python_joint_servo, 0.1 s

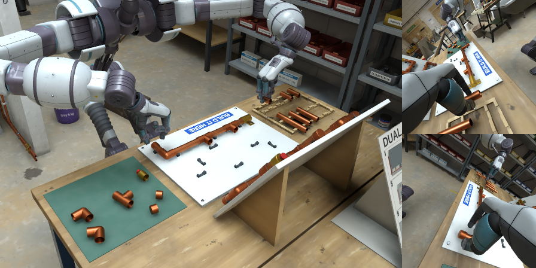R joints 141 67 -106 119 116 -55 -39, 615 -201 869, 0 -1 -100, 13 99 -1, 21, tips 22 29 153, 22 86 155, 9 55 84. L joints 136 66 -98 104 122 -66 -56, 687 279 893, 4 1 -100, -6 100 0, 5, tips 22 -42 153, 24 -78 155, 9 -56 79. Torso joints 273. Base. Camera 1481 -783 1607, -61 55 -57, 65 76 4
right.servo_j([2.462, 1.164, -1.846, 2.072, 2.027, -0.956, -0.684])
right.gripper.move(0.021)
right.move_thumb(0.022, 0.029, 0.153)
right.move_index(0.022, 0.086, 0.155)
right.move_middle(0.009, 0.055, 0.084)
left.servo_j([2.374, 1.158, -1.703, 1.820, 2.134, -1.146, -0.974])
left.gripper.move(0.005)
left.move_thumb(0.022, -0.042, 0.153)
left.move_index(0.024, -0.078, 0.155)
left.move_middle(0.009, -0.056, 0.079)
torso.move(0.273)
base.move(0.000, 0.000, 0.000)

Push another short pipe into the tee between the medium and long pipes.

right.servo_j([2.505, 1.197, -1.867, 2.092, 1.952, -0.918, -0.507])
right.gripper.move(0.022)
right.move_thumb(0.022, 0.029, 0.154)
right.move_middle(0.009, 0.056, 0.089)
left.servo_j([2.374, 1.085, -1.707, 1.839, 2.106, -1.075, -0.906])
left.gripper.move(0.000)
left.move_thumb(0.024, -0.059, 0.148)
left.move_index(0.026, -0.061, 0.150)
